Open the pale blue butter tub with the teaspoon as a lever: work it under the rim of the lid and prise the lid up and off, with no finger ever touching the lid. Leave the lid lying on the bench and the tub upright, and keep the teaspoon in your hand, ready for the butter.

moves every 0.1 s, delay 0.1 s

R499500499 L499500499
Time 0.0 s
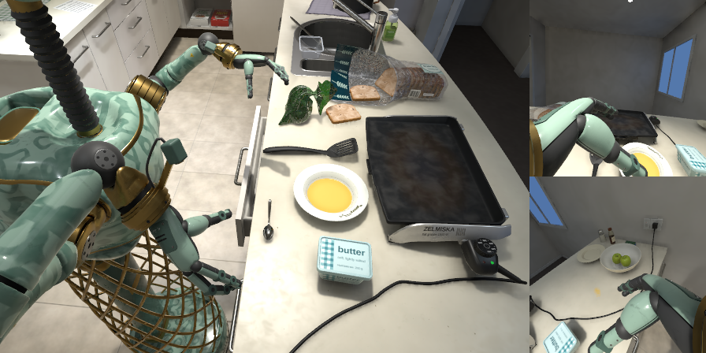C548 R487604310568564536513537408081t513490603i518589604m503590605e430579269 L502619434538554425408525471080t513510603i518411604m503411605e420636459

R498502499 L499502499
R498507499e500507500 L498506499e500507500
R499514499e500515500 L498513499e501514501
R499520499e500521500 L499519499e501520501
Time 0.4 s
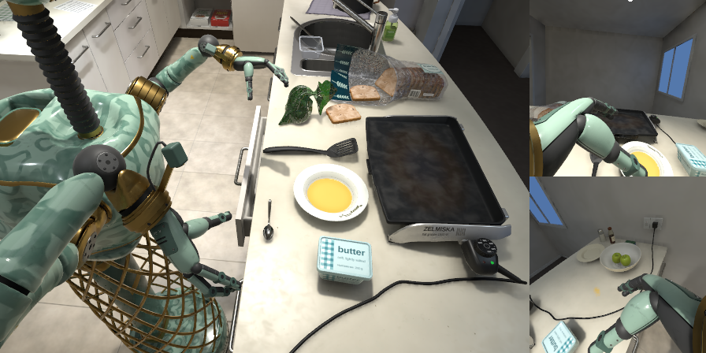C548 R487607310568564536513537408081t513490603i518589604m503590605e430580269 L502621434538554425408525471080t513510603i518411604m503411605e420637459

R499524499e501523499 L499524499e500523500
R499527499e501524499 L499527499e499524498
R499526499e501523499 L499525499e499523499
R498522499e500522500 L498521499e500521500
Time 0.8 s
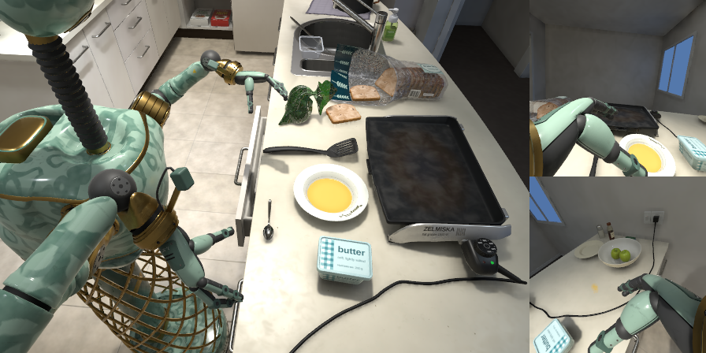C548 R488618310568564536513537408081t513490603i518589604m503590605e431589269 L502632434538554425408525471080t513510603i518411604m503411605e420647459

R498522499e500522500 L498521499e500521500
R498521499e500521500 L499521499e501521500
R499521499e500521500 L499521499e501520500
R499521499e500521500 L499520499e501520500
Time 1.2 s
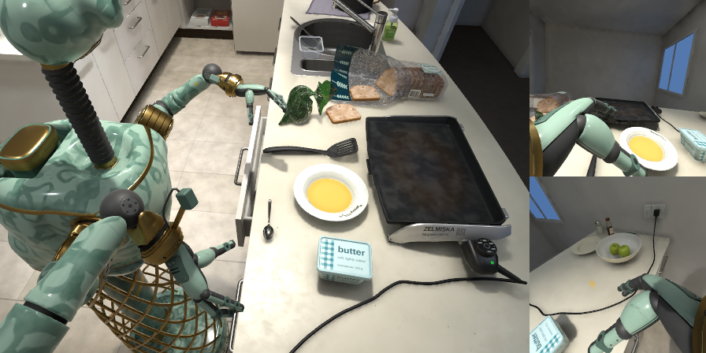C548 R487627310568564536513537408081t513490603i518589604m503590605e431599269 L502641434538554425408525471080t513510603i518411604m503411605e420657459

R499520499e500521500 L499519499e501520501
R499520499e500521500 L499520499e501520501
R498519499e500521500 L498519499e501520501
R498514499e500519501 L498514499e503517502
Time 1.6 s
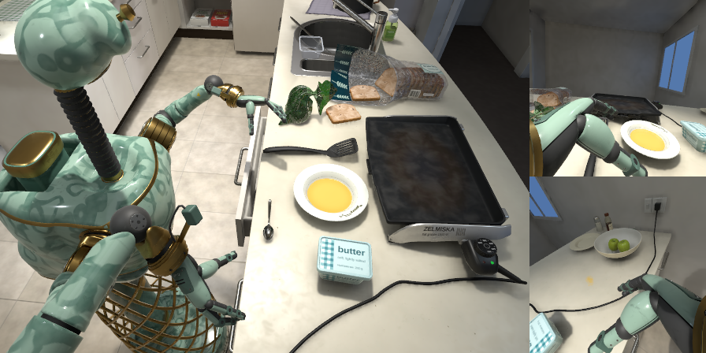C548 R487636310568564536513537408081t513490603i518589604m503590605e430608269 L502651434538554425408525471080t513510603i518411604m503411605e420666459

R499507499 L499506499
hold
hold
hold
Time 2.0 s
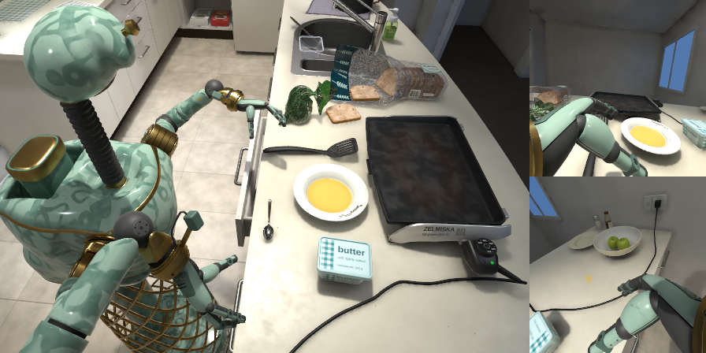C548 R488639310568564535513537408081t513490603i518589604m503590605e430613269 L502653434538554425408525471080t513510603i518411604m503411605e421670459

hold
Rt501500500i500501500
Rt517510502i501506498m500503500
Rt542535496i502514493m500511497
Rt549560481i503525483m500527491
Rt528574465i503524482m500532484
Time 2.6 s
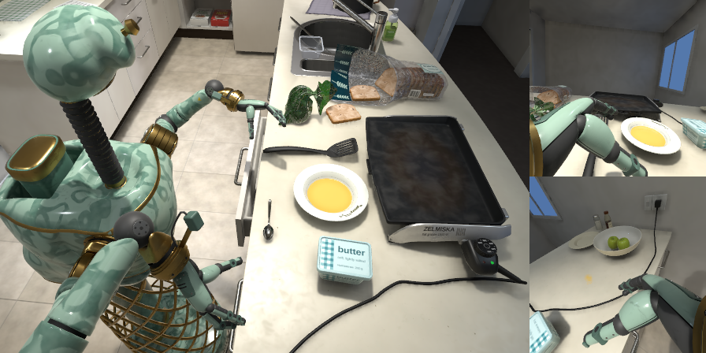C548 R487639310568564536513537408081t532501605i519595602m503594605e431613269 L502653434538554425408525471080t513510603i518411604m503411605e420670459

Rt496565464i503515487m500525484
hold
Rt486517490i501500499m500505495
Ri499492506m500498501
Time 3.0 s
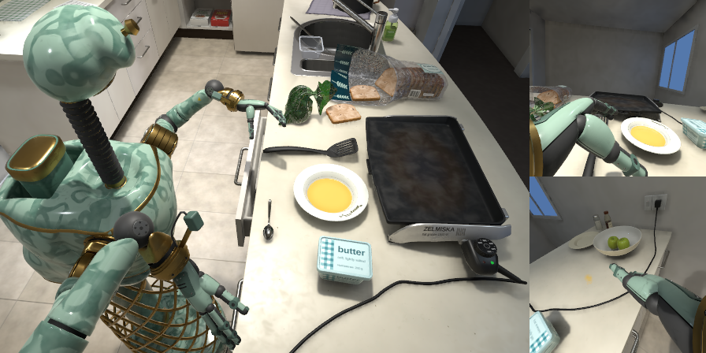C548 R487639310568564536513537408031t557579567i522618585m503627588e430613269 L502653434538554425408525471080t513510603i518411604m503411605e420670459

Rt499500501i498474511m501481511
Rt502498502i497459506m501459513
Rt503497502i498461497m501452503
Rt501498501i499478494m500466497
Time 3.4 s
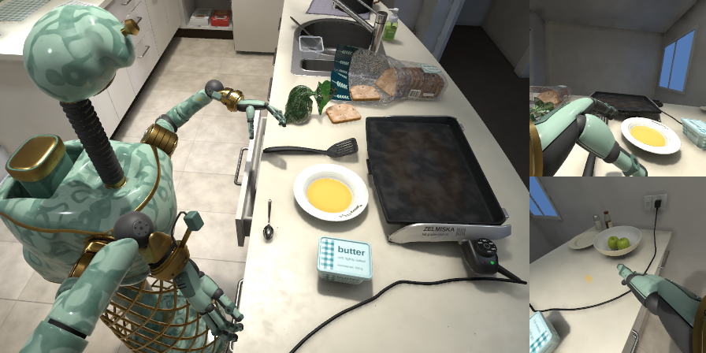C548 R487639310568564536513537408003t552583566i520591595m504607599e431613269 L502653434538554425408525471080t513510603i518411604m503411605e420670459

Rt501498501i500491495
Rm500494497
hold
L500500499501500500500t500496501i500505501m500505500
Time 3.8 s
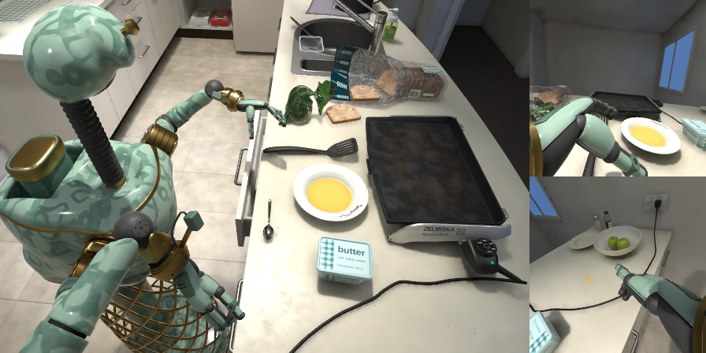C548 R487639310568564536513537408000t553581567i519568588m504572595e431613269 L502653434538554425408525471080t513510603i518411604m503411605e420670459

L503501496504499501500t500488501i500512501m500512500
L507501492508499503500i500513501m500512500
L512501488513499505500t500488500i500511500m500512500
L516502486516498506500t500489500i500511500m500512500
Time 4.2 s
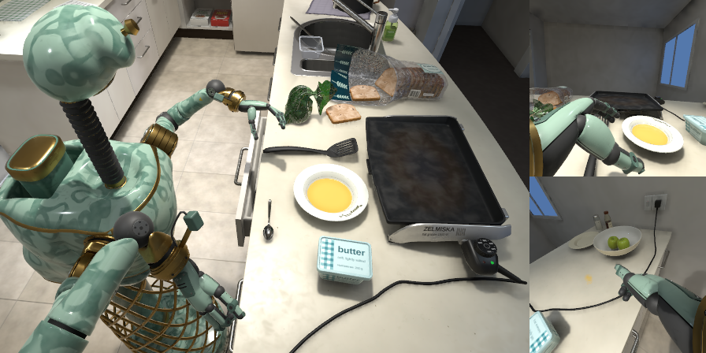C548 R487639310568564536513537408000t554580567i519568588m504571594e431613269 L504654432538559429407525472066t513500605i518422606m503421605e422668461

L518503485517497506500t500498500i500500499m500501500
L517503484517498507500t501482498i500511499m500506499
L516502484517498507500t500496500i500504500m500505500
L515502485517498506500t500497500m500505500
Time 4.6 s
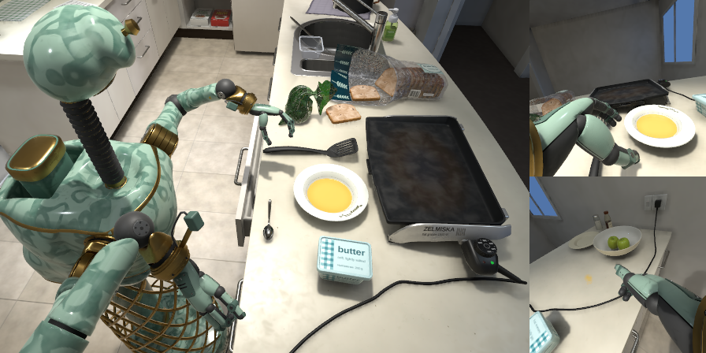C548 R488639310568564535513537408000t554580567i519568588m504571594e430613269 L512656427532579447406522475048t513490605i518431605m503429605e432654466

L514502484517498506500t501486497i500510498m500506499
L512503483517497506500t500501500i500499500m500501500
L509503482517497506500i500497500
L506503478516499506500
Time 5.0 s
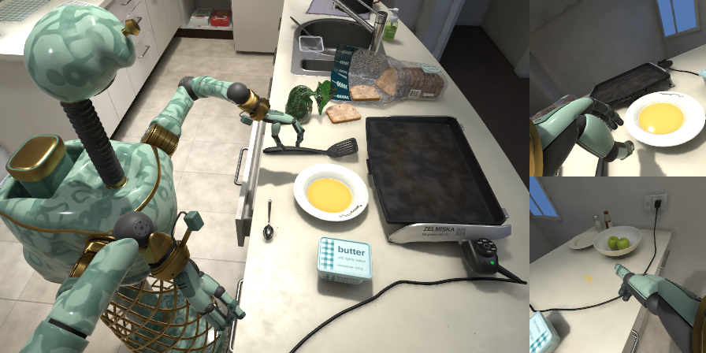C548 R488639310568564535513537408000t554580567i519568588m504571594e430613269 L518657421525592471405518476029t514479603i518439604m504436605e445638465

L501506466512503506500
L495509455508506505500
L487509450506508504500
L480508450505508503500
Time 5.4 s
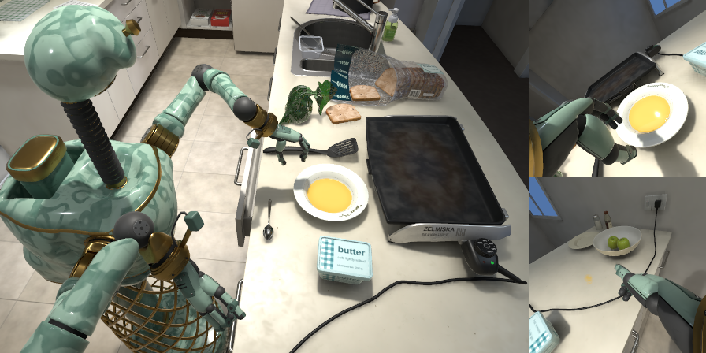C548 R488639310568564535513537408000t554580567i519568588m504571594e430613269 L519660408516598489403514482040t513487604i518434605m504434605e458624456

L477509450504508503500e525482467
L477509450504508504500
L478508451504508504500
L479510453504507504500
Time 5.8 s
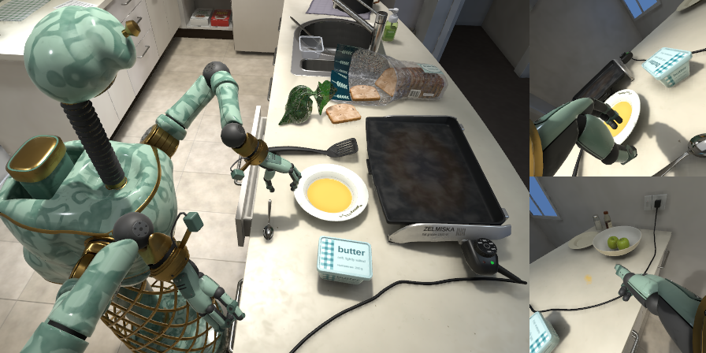C548 R487639310568564535513537408000t554580567i519568588m504571594e430613269 L510664386510599495401510495040t513487604i518434605m504434605e469615441

L482517462503506503500
L486523473501504502500
L493526487500502501500
L497524498
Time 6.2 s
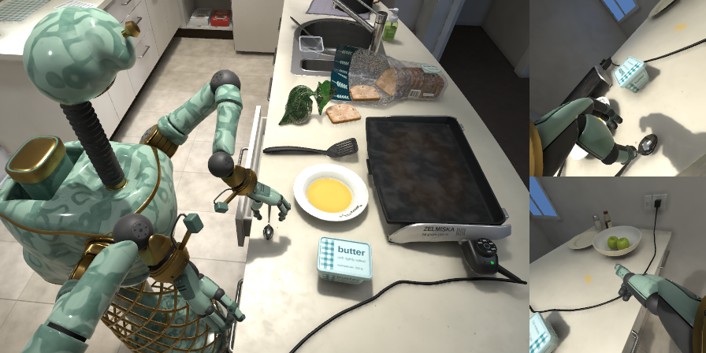C548 R487639309568564536513537408000t554580567i519568588m504571594e430613269 L503672369506600500400506503040t513487604i518434605m504434605e476611424

L498515502
hold
hold
hold
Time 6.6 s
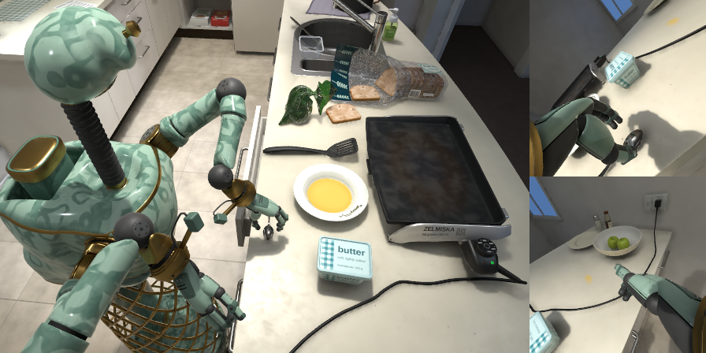C548 R488639310568564536513537408000t554580567i519568588m504571594e430613269 L502678368506600500400506504040t513487604i518434605m504434605e479614421

hold
hold
L500500502
hold
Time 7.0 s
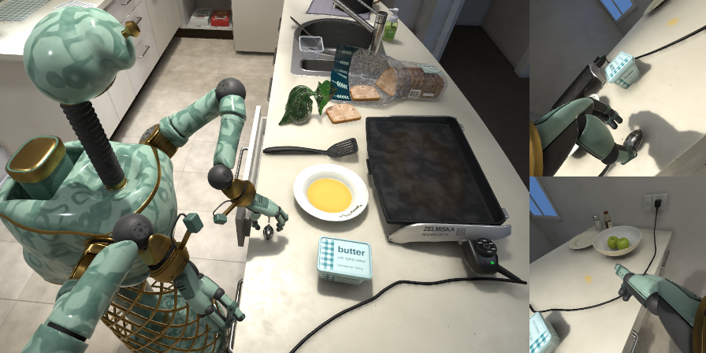C548 R487639309568564536513537408000t554580567i519568588m504571594e430613269 L502678368506600500400506504040t513487604i518434605m504434605e479614421

L499500502
hold
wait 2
L499501501
L499504502500500501500
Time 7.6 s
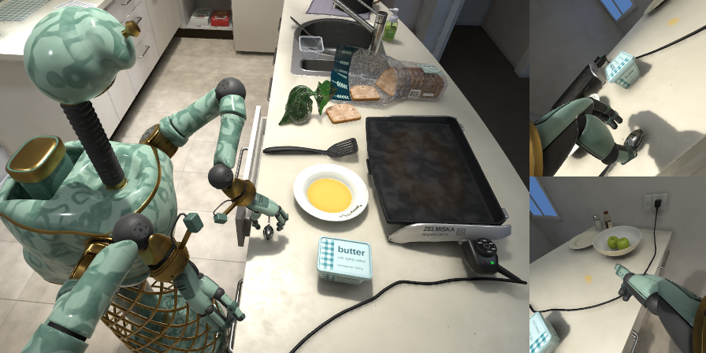C548 R487639309568564536513537408000t554580567i519568588m504571594e430613269 L502678368506600500400506504040t513487604i518434605m504434605e479614421

L499505502
L499505502
L499506501
L499506501
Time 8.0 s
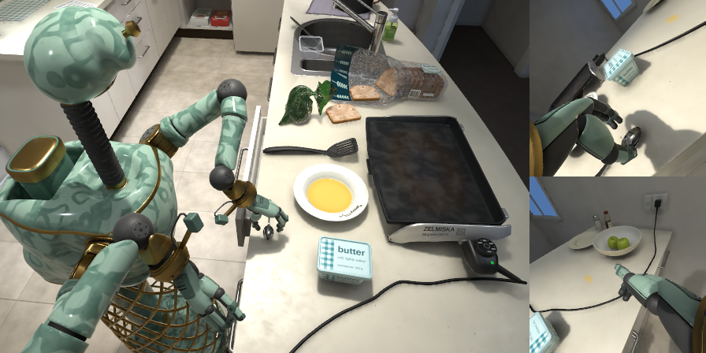C548 R487639310568564536513537408000t554580567i519568588m504571594e430613269 L503680369505600500400505504040t513487604i518434605m504434605e479615421

L499506501
L499506501
L499506501e504507500
L499506501
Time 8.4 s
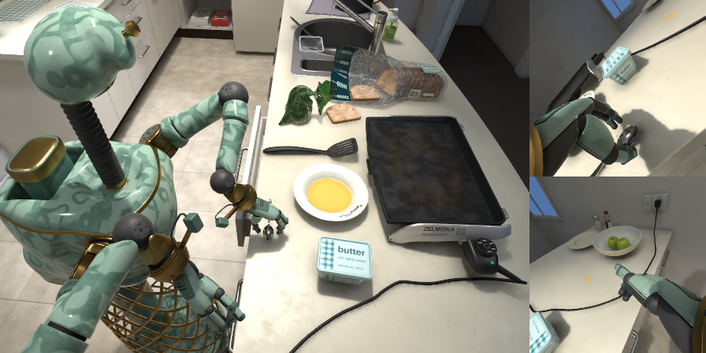C548 R487639309568564536513537408000t554580567i519568588m504571594e430613269 L503683369505600500400505504040t513487604i518434605m504434605e480616420

L499505501
L499505501
L498506501
L499506501
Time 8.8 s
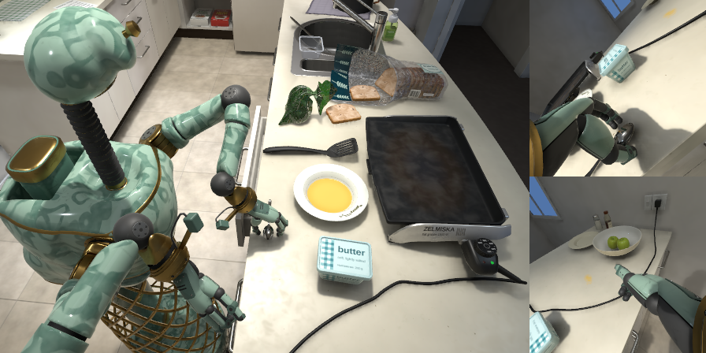C548 R487639310568564536513537408000t554580567i519568588m504571594e430613269 L503685368505600500400505504040t513487604i518434605m504434605e481618420

L499500501t500501500
hold
hold
hold
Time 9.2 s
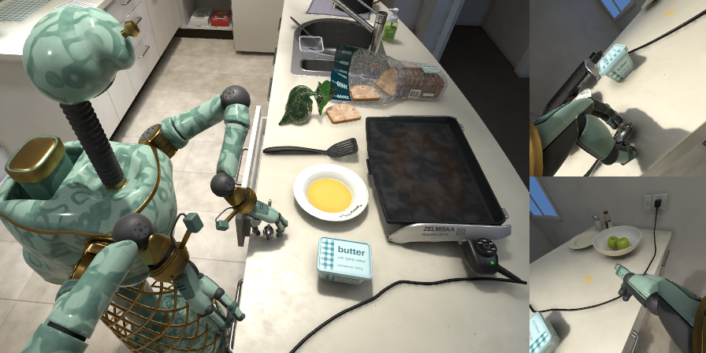C548 R488639309568564536513537408000t554580567i519568588m504571594e430613269 L502686368504600500400504504041t513488604i518434605m504434605e482619420

hold
hold
L499500502t500497500i500503500m500503500
Lt500495500i500505500m500505500
Lt500495500
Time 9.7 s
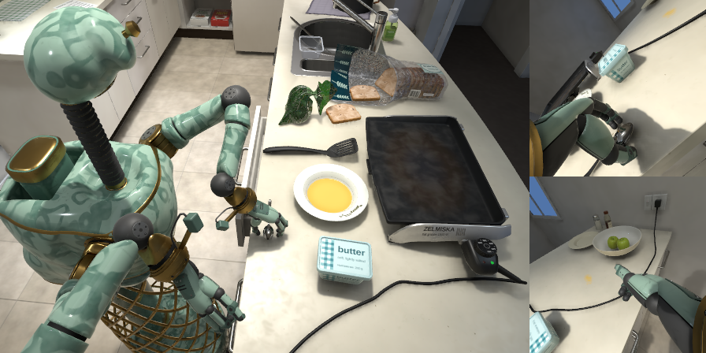C548 R487639309568564536513537408000t554580567i519568588m504571594e430613269 L502686368505600500400505504040t513487604i518434605m504435605e482618420

Lt500496500i500504500m500505500
Lt500496500i500504500m500505500
Lt500496500i500504500m500505500
Lt500496500i500504500m500505500
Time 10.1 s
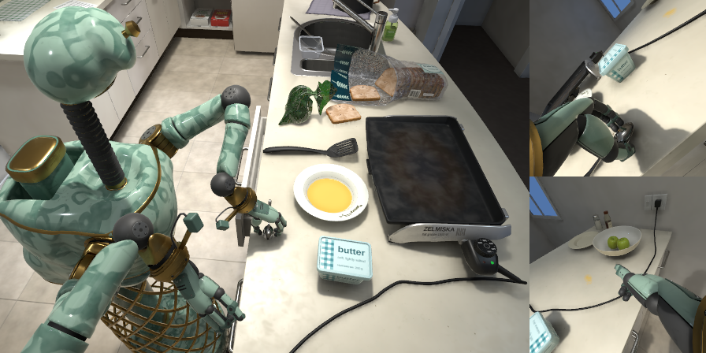C548 R487639310568564536513537408000t554580567i519568588m504571594e430613269 L503686369505600500400505504029t513482604i518440605m504441605e482618420

Lt500501500i500504500m499500500
Li500504500m500499500
Lt500496499i500501499m500502499
Lt501488498i500504499m500505499
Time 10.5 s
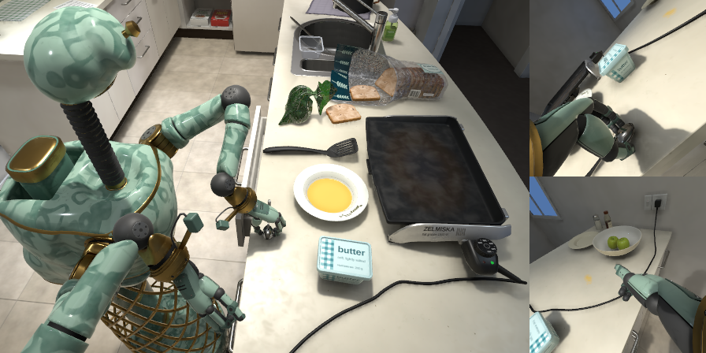C548 R487639309568564536513537408000t554580567i519568588m504571594e430613269 L503685369505600500400505504026t513482605i518444605m503443605e482618420

Lt501481496i500508498m500507498
Lt501481495i499510497
Li499511497m501508497
hold
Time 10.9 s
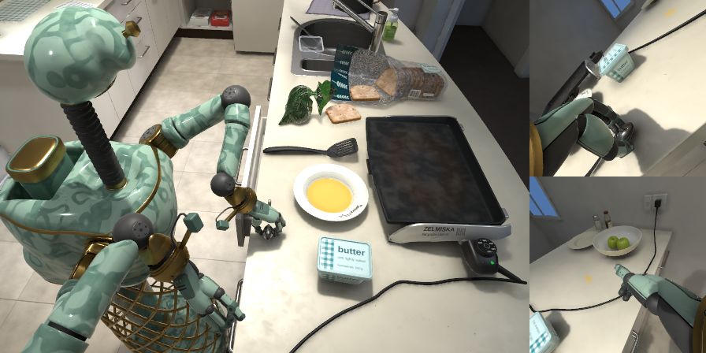C548 R487639310568564536513537408000t554580567i519568588m504571594e430613269 L503686369505600500400505504022t513479604i518444605m503444605e482618420

Lt501490497i500506498m500505499
Li500504499m500503500
Lt500502502i500500501m500501501
Lt500504502i500499501
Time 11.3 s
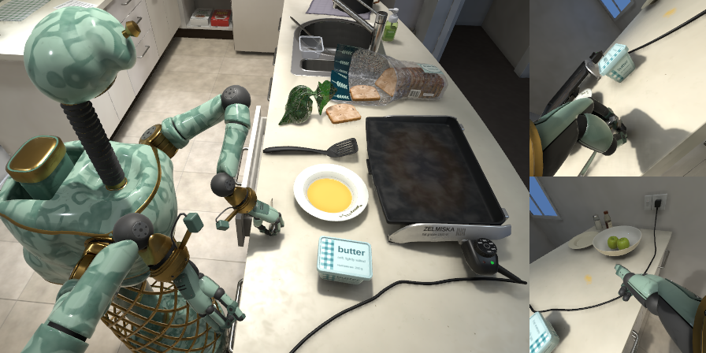C548 R487639309568564536513537408000t554580567i519568588m504571594e430613269 L503686369505600500400505504000t514463600i517454602m504452603e482619420

Lt500502501i500501500m500501500
Lt499506503i501497502m500500502
Lt499502503i501499502m500502502
Li500500502m500503501
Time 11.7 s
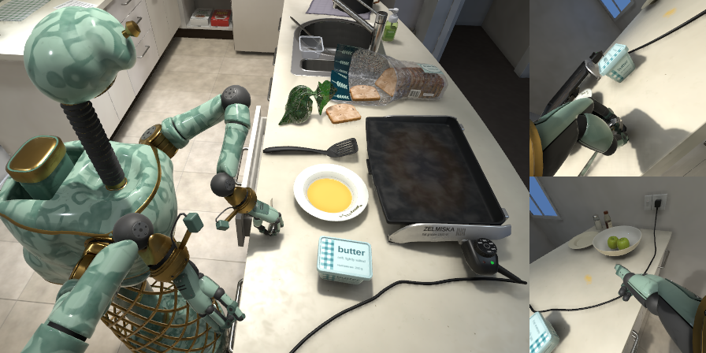C548 R487639309568564536513537408000t554580567i519568588m504571594e430613269 L503686369505600500400505504001t513467603i517453604m504453604e482618420

Lt500496501i500504501m500505500
Lt500494500i500506500
Lt500495498i500503498m500502499
Lt501488495i499507496m500503497
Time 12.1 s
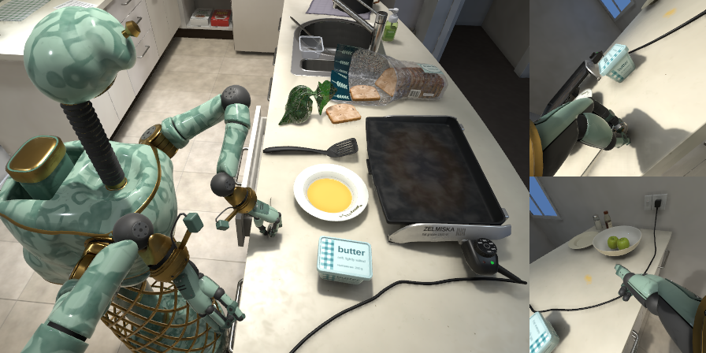C548 R487639309568564536513537408000t554580567i519568588m504571594e430613269 L503685369505600500400505504002t513469606i518453607m504455606e482618420

Lt502481492i499510495m500505496
Lt502481492m500506497
Li499510496
R500501503501500501500 L498496501
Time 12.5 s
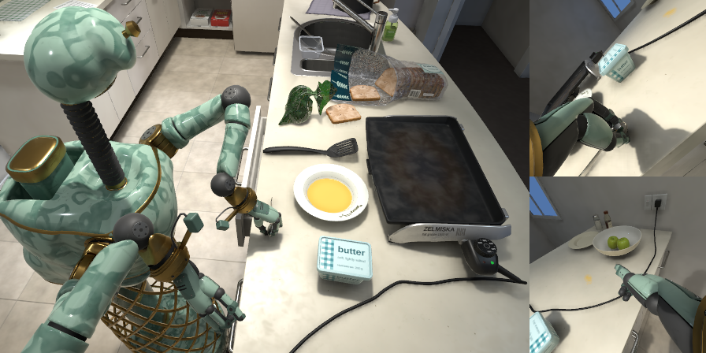C548 R488639310568564536513537408000t554580567i519568588m504571594e430613269 L503686369505600500400505504000t513467605i518455605m503455605e482619420

R504503506505501503500e510501501 L498487501t501485494i499508497m501505498
R509505510509502505500e516502502 L499479501t501488495i500506498m501504498
R514507513512503506500 L501476500
R516508515515504507500 L502475497499500500500
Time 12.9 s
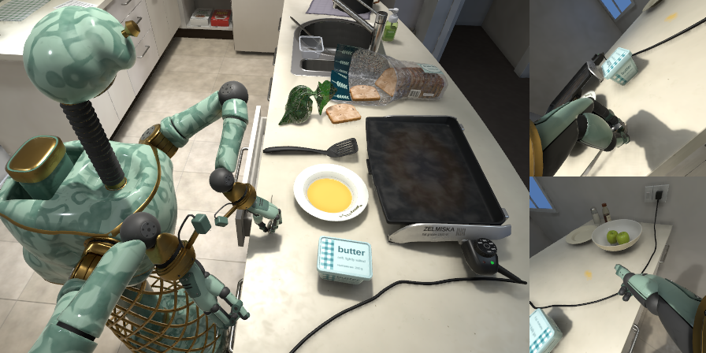C548 R490641312566564539510544411000t554580567i519568588m504571594e434613270 L502680369505600500400505504000t513467605i517455605m504455605e480616421

R517509516516504508500 L504473493497501499500
R516509516515504508500 L507470488496503499500
R516509516515504508500 L510467483495504499500t501486495
R516509516516504508500 L511465480494505498500t501487496
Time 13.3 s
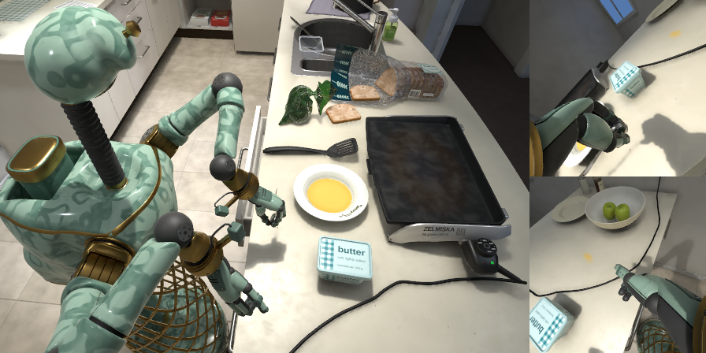C548 R497644318561562550498564423000t554580567i519568588m504571594e440613272 L505669365505600497400506506000t513467604i518455605m504456605e476611423

R516509516516503508500 L512465480494505498500
R514508515515503508500 L509470483492504497500t501486495
R511506514515504508500 L503481491489504495500t501484494i499507497m500505498
R508505512516504507500 L500490498486504494500t502483493i499509496m500505497
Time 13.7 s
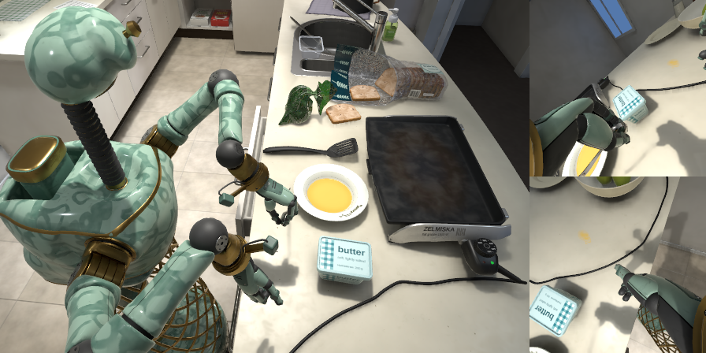C548 R505648325556556561485579441000t554580567i519568588m504571594e447614274 L510654356507599487401509512000t513467605i518455605m504455605e475608421

R506503509516504507500 L499495502485504494500
R504503506516504507500 L498497502485504494500t501485494i500506497e503515520
R503503506516504507500 L498498502486503493500t501488495i500505498m500504498
R504503505516503507500 L498498501486503493500
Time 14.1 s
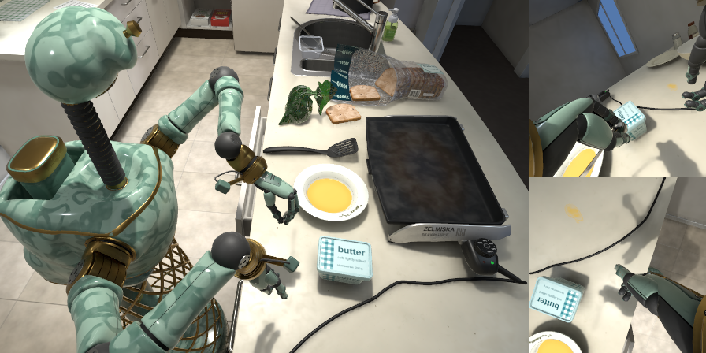C548 R508650330554546570472589463000t554580567i519568588m504571594e450618274 L510651355515593465403521515000t513467605i517455605m504456605e474612429

R504503505516503507500 L498498501485504494500
R503503506516504507500 L498498501485504494500
R503503507516504507500 L498499502485503494500
R503503507516504507500 L498499501485503494500
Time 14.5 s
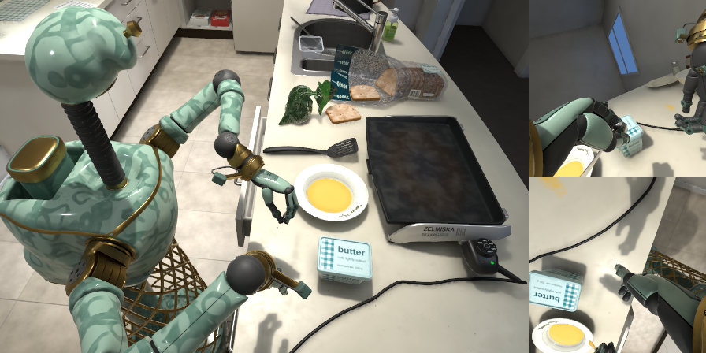C548 R510651332554534577461591487000t554580567i519568588m504571594e451623272 L510649354521581445407533514000t513467604i518454605m504456605e474619437

R503503506516504507500 L498498501485504493500
R503503506516504507500 L498498501485504493500
R503503507516504507500 L498498501486503493500
R502503507516503507500 L499498501486503493500
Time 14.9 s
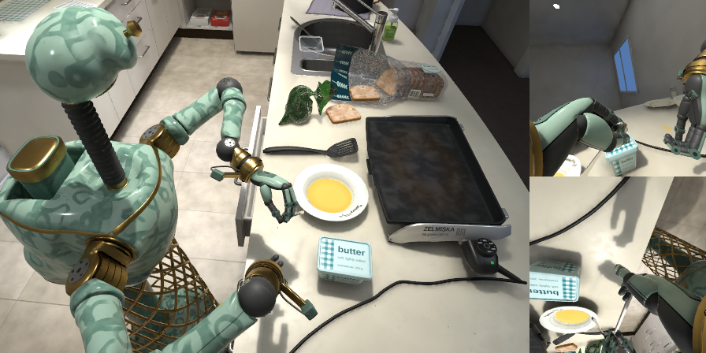C548 R512652335556521580451586512000t554580567i519568588m504571594e452628270 L510648354525564427411545509000t513467604i518454605m504456605e475629443

R502502507516503507500 L498498500485504494500
R503502507516504507500 L498498500485504493500
R503503507516504507500 L498498501485503493500
R502503507516504507500e505518500 L499498501485503493500
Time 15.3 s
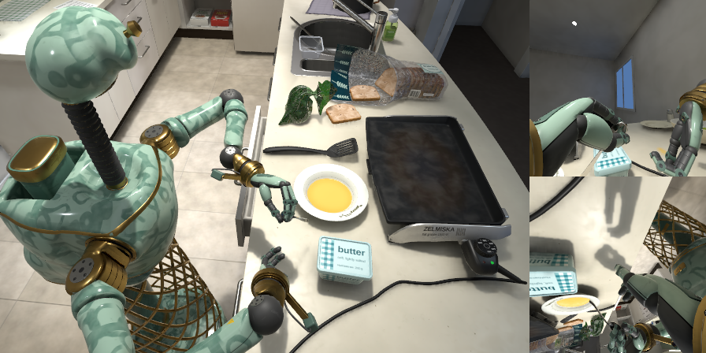C548 R514652337559507581443575535000t554580567i519568588m504571594e453633269 L510647353526544414416555503000t513467604i518454605m504456605e475640447

R502503507516504507500e505522500 L499498500485504493500
R502503507516503507500e505522501 L498498499485504493500
R502503507516503507500e505521502 L498498499485504493500e501517497
R503502508516504507500e504522503 L498498500485503493500e497530494
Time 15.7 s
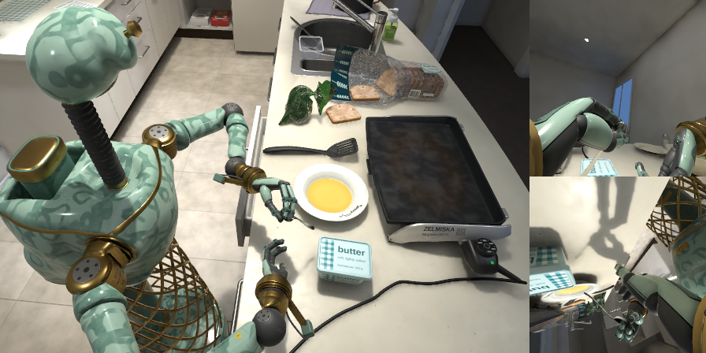C548 R516653340563494577438557554000t554580567i519568588m504571594e454642269 L510645353524521405422562494000t513467604i518454605m504456605e474652447

R502502508516504507500e504523504 L498498500485503493500
R502502508515504507500e502524504 L499499500485503493500t501487495
R502501508515504507500e502527506 L499499499486504493500t501488496
R505500511513503506500e506525510 L498499499487504494500
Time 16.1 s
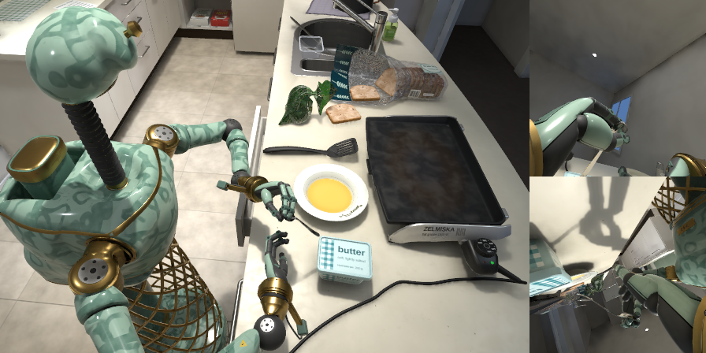C548 R518654343569484571437535569000t554580567i519568588m504571594e455651270 L510644353520496402428567483000t513467604i518454605m504456605e473664444

R510500518508502503500e514519516 L498498499488503495500
R513498523504501501500e519515521 L498498500490502496500
R513497524e520510522 L498499501494501497500
R510497519e516505518 L498500501497501498500
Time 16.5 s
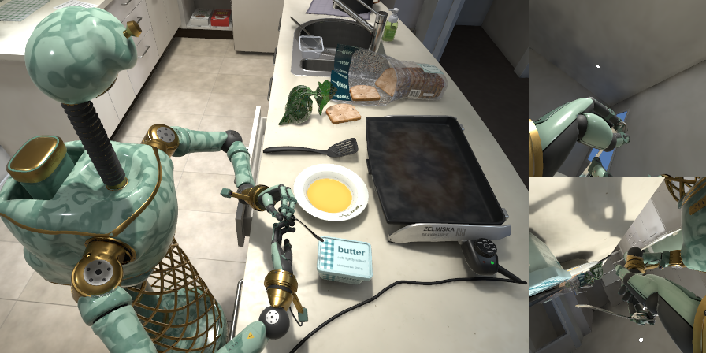C548 R523653350572478566438521575000t554580567i519568588m504571594e459660275 L509643352515478404432569474000t513467604i518454605m504456605e473670439

R504498510
hold
L498499499
hold
